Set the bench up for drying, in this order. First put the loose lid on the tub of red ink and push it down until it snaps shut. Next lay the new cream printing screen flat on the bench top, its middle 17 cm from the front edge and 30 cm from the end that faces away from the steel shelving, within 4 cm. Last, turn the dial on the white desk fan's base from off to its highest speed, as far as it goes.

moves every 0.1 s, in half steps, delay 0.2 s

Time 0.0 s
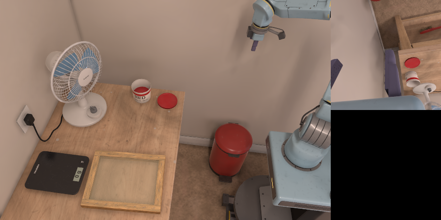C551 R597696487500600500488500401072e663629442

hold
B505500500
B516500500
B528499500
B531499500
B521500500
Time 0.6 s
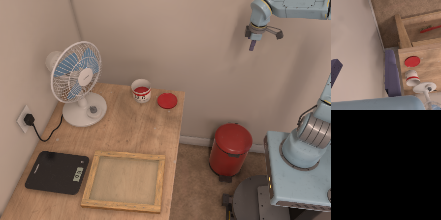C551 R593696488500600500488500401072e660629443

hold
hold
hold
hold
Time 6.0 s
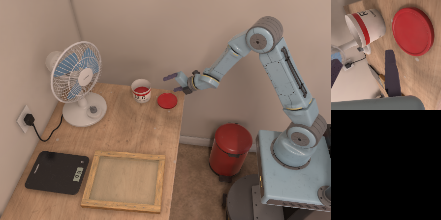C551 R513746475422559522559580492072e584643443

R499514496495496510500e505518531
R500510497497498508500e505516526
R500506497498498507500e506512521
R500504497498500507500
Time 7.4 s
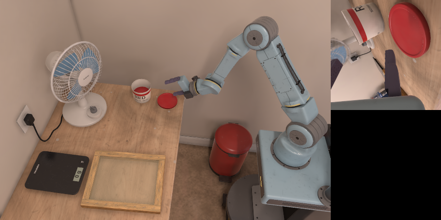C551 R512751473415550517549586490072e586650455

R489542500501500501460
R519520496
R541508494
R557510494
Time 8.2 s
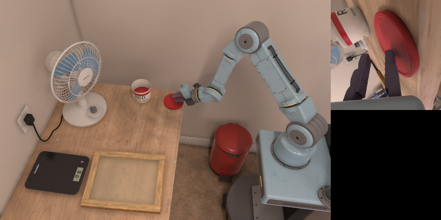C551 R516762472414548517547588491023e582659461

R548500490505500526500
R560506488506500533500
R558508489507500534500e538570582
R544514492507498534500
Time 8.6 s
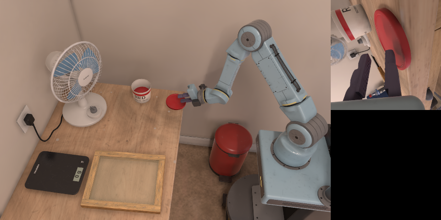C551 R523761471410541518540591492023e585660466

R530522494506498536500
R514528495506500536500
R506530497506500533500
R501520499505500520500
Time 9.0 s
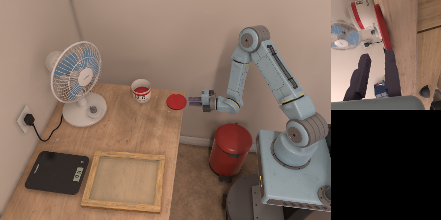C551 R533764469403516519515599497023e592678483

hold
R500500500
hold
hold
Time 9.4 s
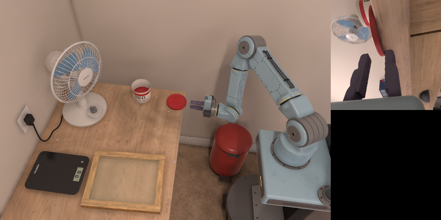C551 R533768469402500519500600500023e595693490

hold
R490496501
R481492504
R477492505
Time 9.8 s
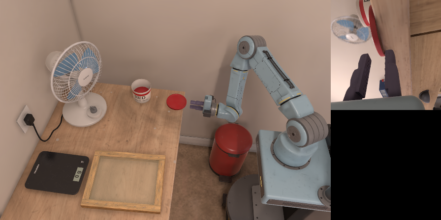C551 R534768469402500519500600500023e595693490

R480492505
R487492504
R493492501
hold
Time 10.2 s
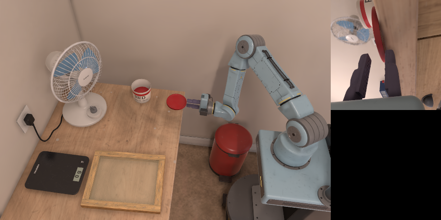C551 R529766470402500519500600500023e593691488

hold
R501500501500500500477
hold
R500500500
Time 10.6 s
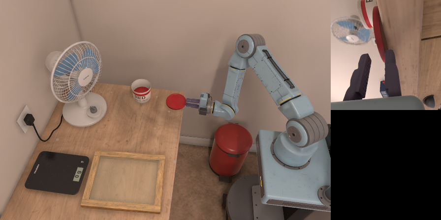C551 R528765470402500519500600500023e592690487

hold
hold
hold
R500496500
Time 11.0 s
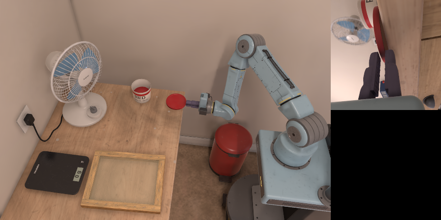C551 R528765470402500519500600500008e592690487

R497468500
R490438501
R469426505
R444424511
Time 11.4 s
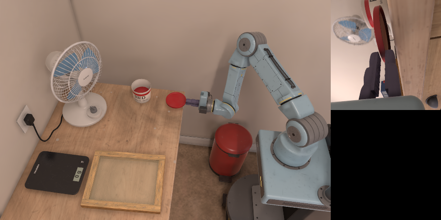C551 R528760470402500519500600500008e593687487

R429430514
R424438516
R419460515
R416480515
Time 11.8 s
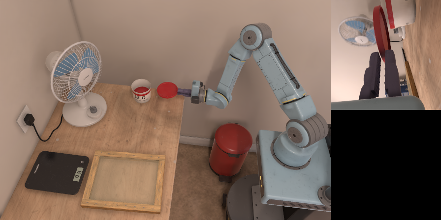C551 R515745472402500519500600500008e591670477

R414496517e464516485
R424506516
R454506510
R486504502
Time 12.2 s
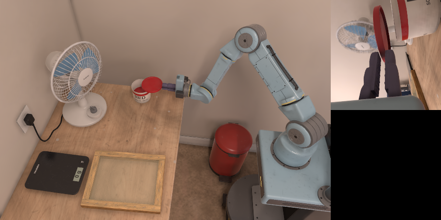C551 R497741476402500519500600500008e584667470

hold
hold
hold
R500500500
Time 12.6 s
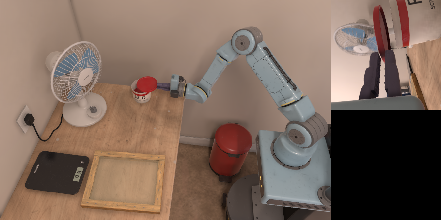C551 R493742476402500519500600500008e581669469

R489508502500500508500
R471520507502500523500
R466524510503500524500
R474518508502500514500
R483508502
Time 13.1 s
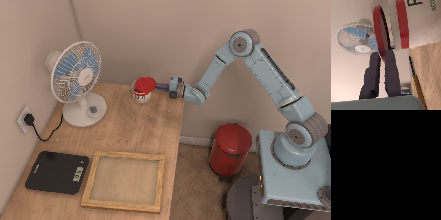C551 R492743477402496519496600500008e579676472

R487506501500500500500
R493504501499500493500
R496500501498500489500
R500498500498500489500
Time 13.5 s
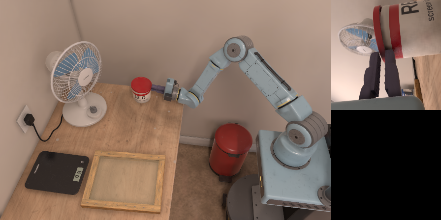C551 R486746478403486519487599502008e576683474

R500500500498500489500
R500502500499500490500
hold
R500502500500500500510
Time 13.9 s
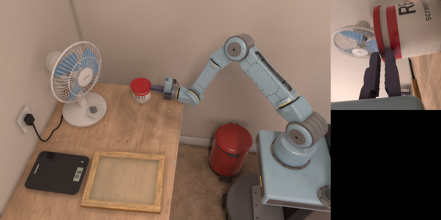C551 R485747478402495519495600500008e576678471

hold
R500502500
hold
R506502500
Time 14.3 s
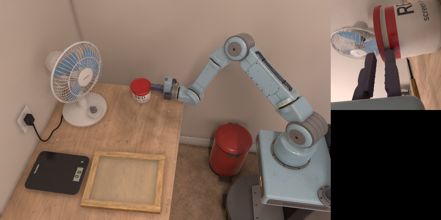C551 R485747478402497519496600500019e575677470

R516502496
R519500496
hold
hold
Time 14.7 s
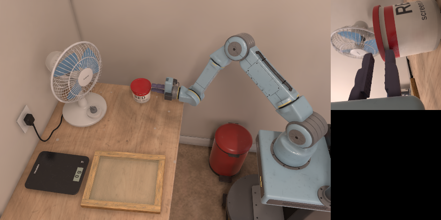C551 R487747478402497519496600500018e576677471

hold
R497486500496500484500
R494470500495500469500
R490462498496500463500
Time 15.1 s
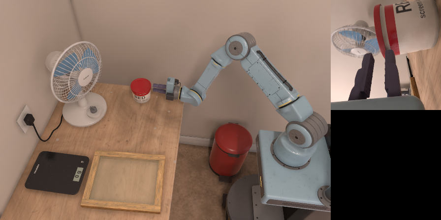C551 R488747478402496519496600500018e577677471

R481472504493500463500
R464480509493500463500
R449490509493500463500
R440496512493500463500
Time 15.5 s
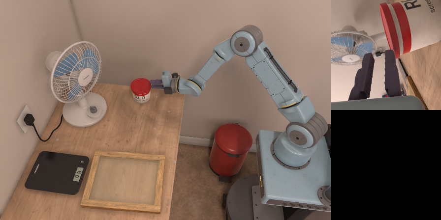C551 R486741478404522518521598496018e577661459

R446500512493502466500
R467510509497502479500
R487522504
R497524503
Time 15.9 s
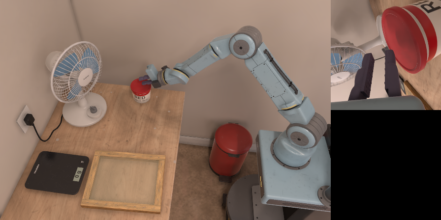C551 R474740480413547517546588491018e574659453

R499518501
R500516500
R499522499
R497526500
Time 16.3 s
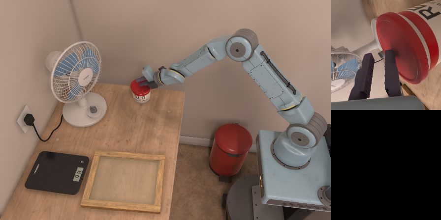C551 R472743481415550517549587491018e571662453

R497530500e494518511
R497530500
R497530500
hold
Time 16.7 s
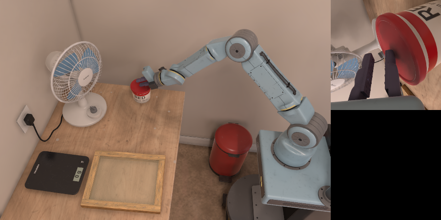C551 R472743481414548517547588492018e571662453

hold
R497536500
R496542501
R494542500
hold
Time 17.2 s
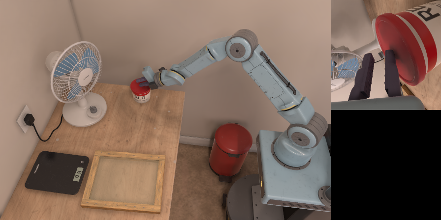C551 R472744481414547517547588492018e571663454

hold
R496526498
R496512498
R497498500
R496486493
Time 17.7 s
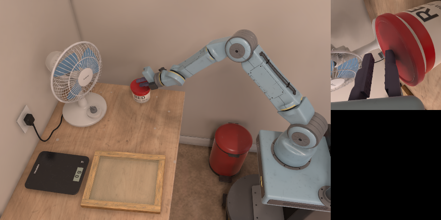C551 R472744481414547517546588492018e571663454

R496478457
R497474418
R498480398
R498486401
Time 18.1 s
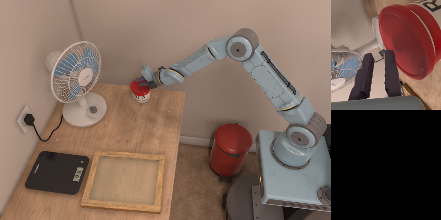C551 R471742480415550517549587491018e571660450

R497496399
R497504397
R498512398e481490430
R498516401e483496434
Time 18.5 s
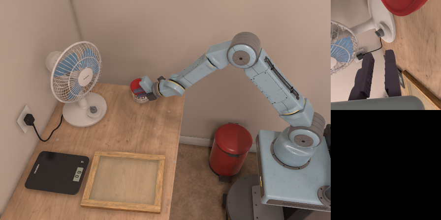C551 R471738456415550517549587491018e567652432

R498520401e480502429
R497522399499500501500e480504426
R498522398
R499522400
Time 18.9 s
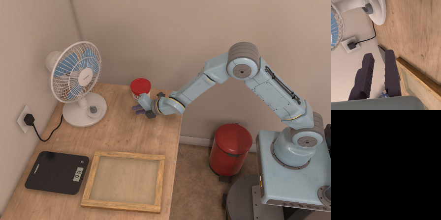C551 R471740437415550517549587491018e563651416

R498522398
R498522401
R497522399
R498520407e494516435
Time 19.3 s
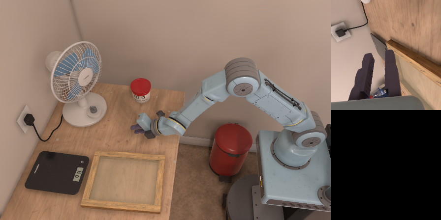C551 R470745412415550517549587490018e560653400

R501512442e497510465
R501504480e500502489
hold
R499500501
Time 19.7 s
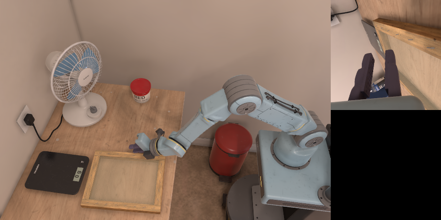C551 R470749394415550517549587490018e559656386

hold
hold
hold
hold
R499500501
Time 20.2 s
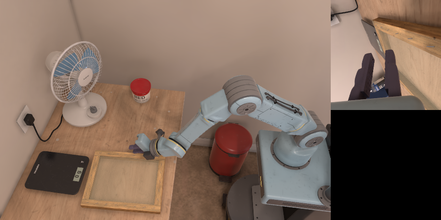C551 R470749394415550517549587490018e559656386

hold
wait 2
R494526503
R487552504
R489554502
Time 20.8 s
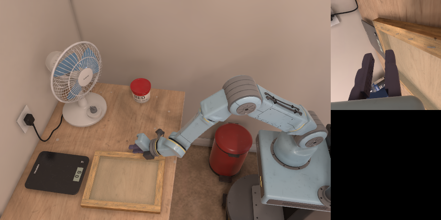C551 R470749394415550517549587490018e559656386

R496536504
R505518526
R509510551
R515510581
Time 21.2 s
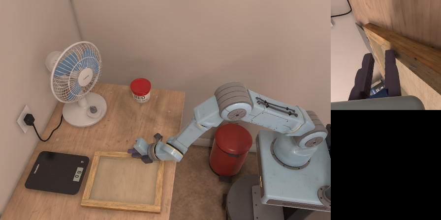C551 R468758395415550517549587490018e553663387

R519510597
R520510604
R520510604e505496582
R522508603
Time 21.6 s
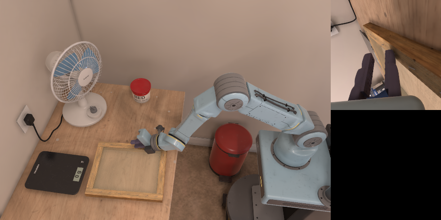C551 R470758408414548516548587491018e553662397

R522508606
R520508601
R522508600
R519508588
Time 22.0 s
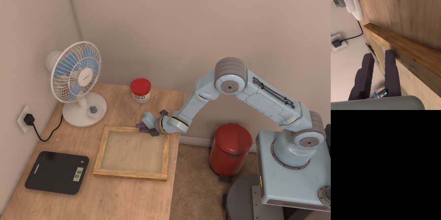C551 R474758429414549516548587490018e555661414

R516506567
R508496539
R505486517
R501486504
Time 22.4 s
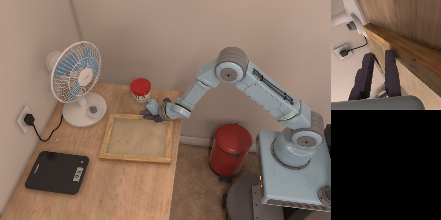C551 R478758446414549516548587490018e557661426

R500494500501500499500
hold
hold
hold
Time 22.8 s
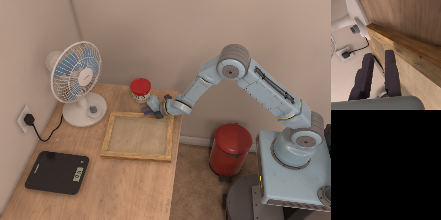C551 R478756448415550517549587490018e559659427

hold
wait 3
R478470474
R454442450e507474455
R431442455508498503500e495488450
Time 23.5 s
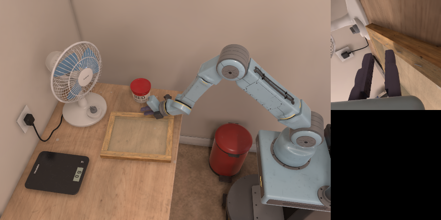C551 R478756448415550517549587491018e559659427

R416460480518496505500e476516454
R404486505525494507500e460544466
R401500523529494508500e450566478
R402510539531494510500
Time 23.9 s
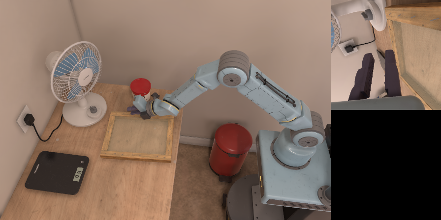C551 R462745440413546519547588499018e557658417

R402512539534494510500
R402512539534494510500
R408512533531494510500
R444508522520496506500
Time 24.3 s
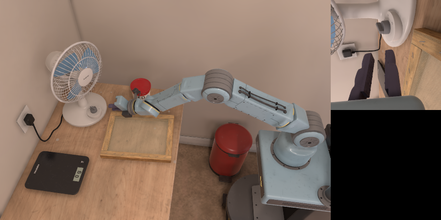C551 R443747447410537524542589519018e546674413

hold
hold
hold
R499502501
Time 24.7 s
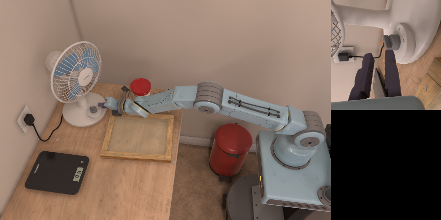C551 R430748452408529526537587533018e540688413

hold
R491502503
R480502505500502500500
R470502506500504500500
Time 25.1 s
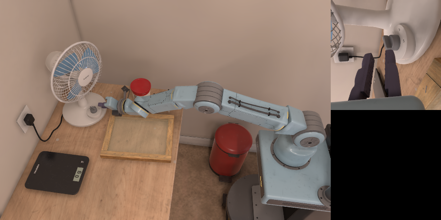C551 R430748452408529526537587533018e540689413

R469502505500504500500
R473506500
R483510494500502500500
R490512490
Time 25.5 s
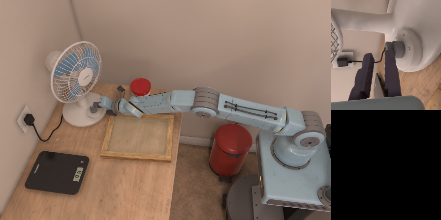C551 R424749453409529528538587532018e538695413

R492514488
R491516487
R489520483497500500500
R488520484489502502500
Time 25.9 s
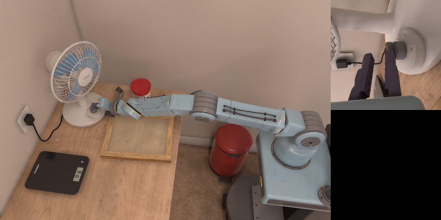C551 R422750452409529530538587532018e537700411

R490518490476506503500
R495516491467508506500
R503512489466508507500
R502510487464510509500
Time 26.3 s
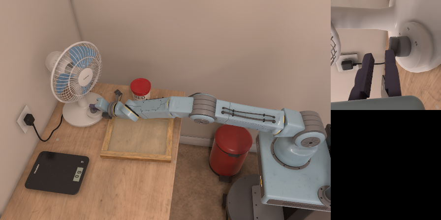C551 R420750450409528530535591521018e537702411

R498506489464510509500
R493500495473508509500
R489500500487504504500
R487502501
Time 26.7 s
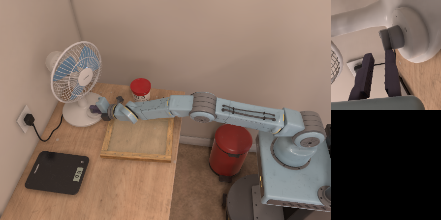C551 R420751448409529529529596494018e537701412

R484502504
R488502505
hold
hold
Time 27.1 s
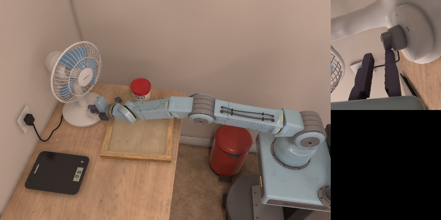C551 R418751448409529529528596491018e537704412

hold
hold
hold
hold
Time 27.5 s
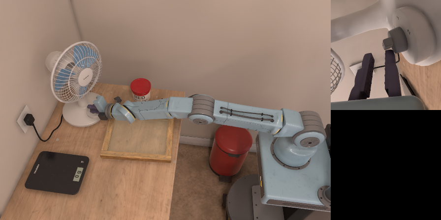C551 R417751449409529529528596491018e536706413

hold
hold
hold
hold
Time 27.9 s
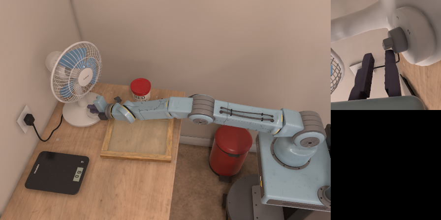C551 R417751449409529529528596491018e536706413

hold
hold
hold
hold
